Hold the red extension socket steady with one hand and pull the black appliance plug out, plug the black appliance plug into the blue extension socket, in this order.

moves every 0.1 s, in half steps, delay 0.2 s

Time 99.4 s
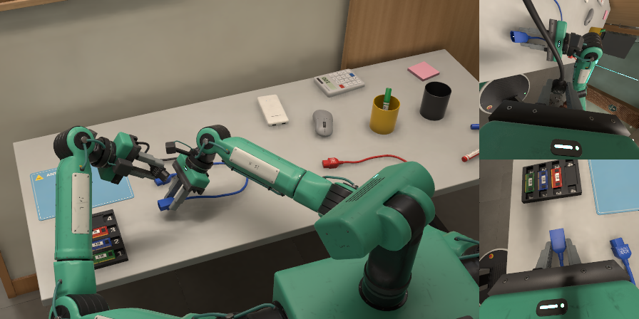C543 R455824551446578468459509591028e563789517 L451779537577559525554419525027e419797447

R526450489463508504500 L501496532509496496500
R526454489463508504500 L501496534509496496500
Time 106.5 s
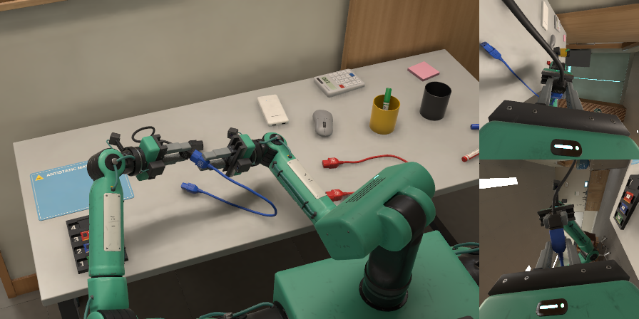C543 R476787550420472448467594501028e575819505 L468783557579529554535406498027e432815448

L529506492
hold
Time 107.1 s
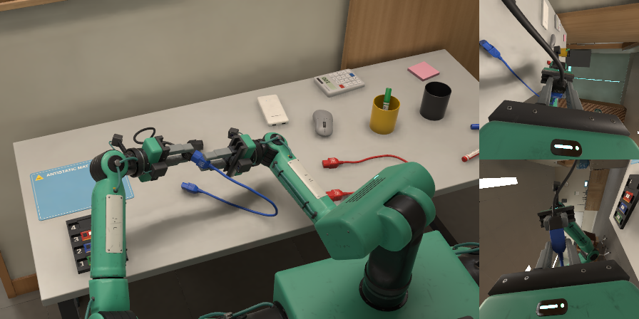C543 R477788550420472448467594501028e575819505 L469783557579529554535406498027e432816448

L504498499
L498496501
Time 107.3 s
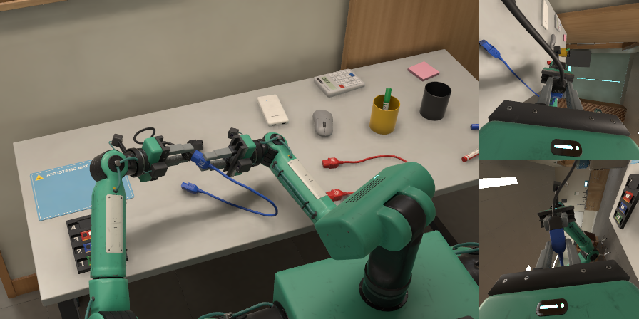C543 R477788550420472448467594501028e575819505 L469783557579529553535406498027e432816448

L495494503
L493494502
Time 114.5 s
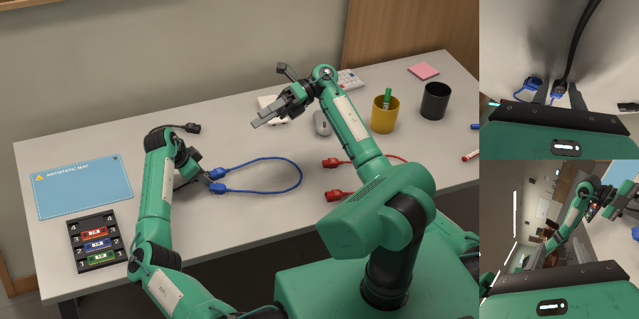C543 R510772571421511439478586545057e595798528 L476835587549583526452502587040e453799479

L475430484
L475416484e483472501
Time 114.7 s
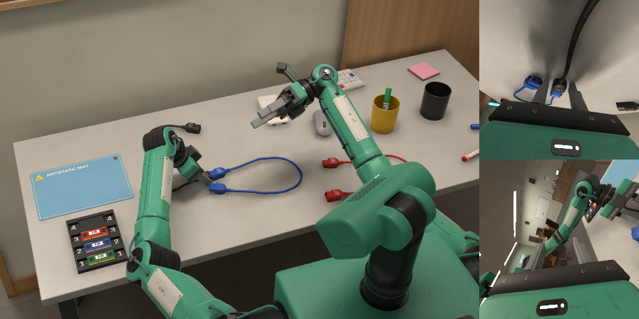C543 R510772571421511439478586545057e595798528 L475833586549583526452502588040e451798479

L479412486e488470505
L484416489
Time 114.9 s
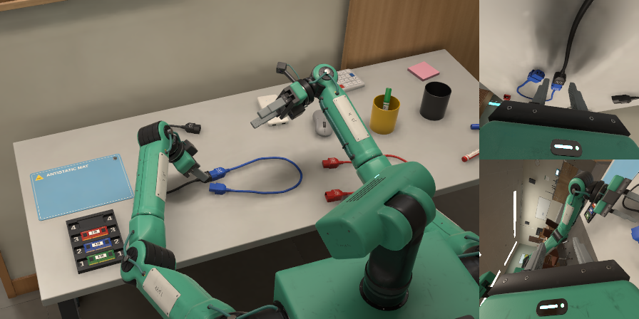C543 R510772571421511439478586545057e595798528 L471822584549583526451501587040e448796478

L490428493
L493442494
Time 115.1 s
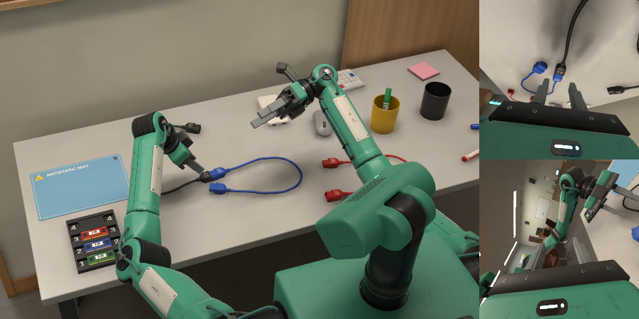C543 R510772571421511439478586545057e595798528 L469815583549583526451501587040e446792479

L495456494
L497472495
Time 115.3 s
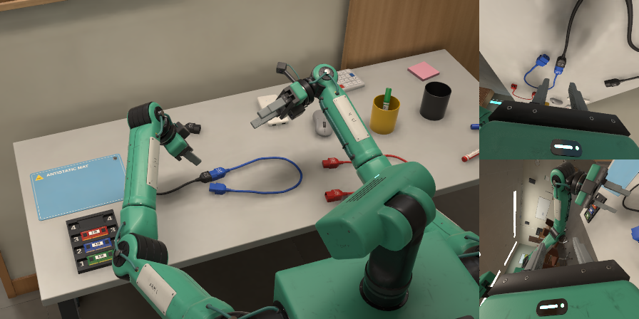C543 R510772571421511439478586545057e595798528 L468807583549583526451501587040e445789479

hold
L501496498
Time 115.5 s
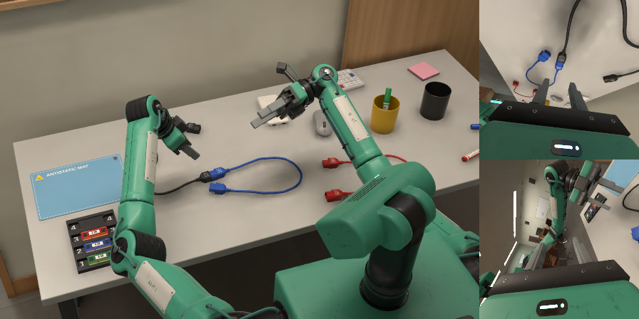C543 R510772571421511439478586545057e595798528 L468804583549583526451501587040e445788480

hold
hold
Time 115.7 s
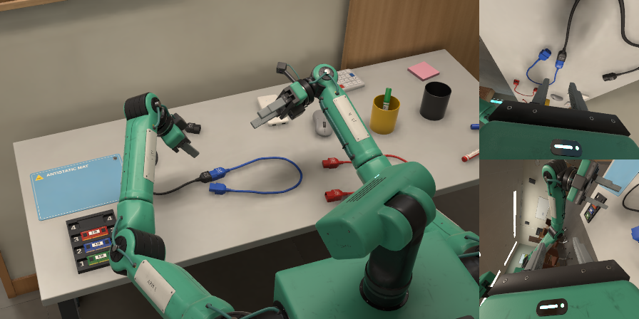C543 R510772571421511439478586545057e595798528 L468804582549583526451501587040e445788480

hold
hold
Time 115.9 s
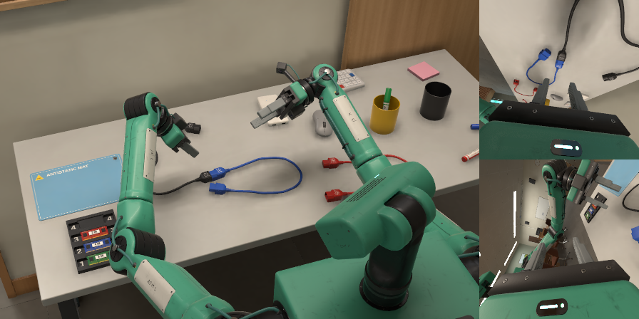C543 R510772571421511439478586545057e595798528 L468804583549583526451502587040e445788480

hold
hold
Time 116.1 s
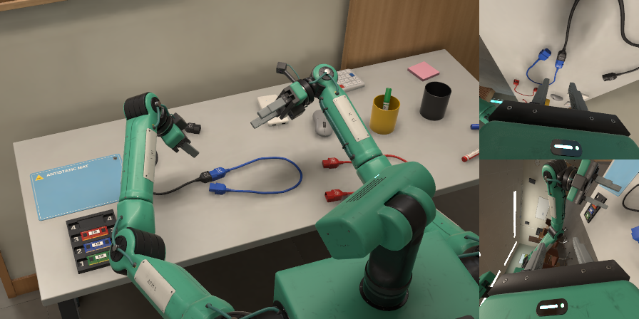C543 R510772571421511439478586545057e595798528 L468804583549583526451502587040e445788480

hold
hold
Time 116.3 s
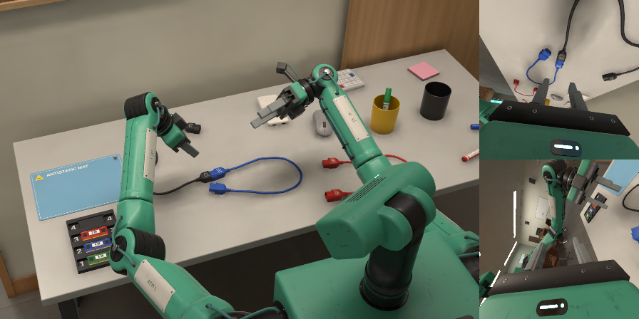C543 R510772571421511439478586545057e595798528 L468804583549583526451502587040e445788480

hold
hold
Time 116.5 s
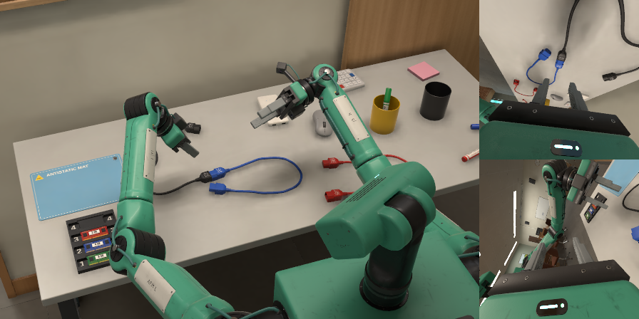C543 R510772571421511439478586545057e595798528 L468804583549583526451502587040e445788480

done
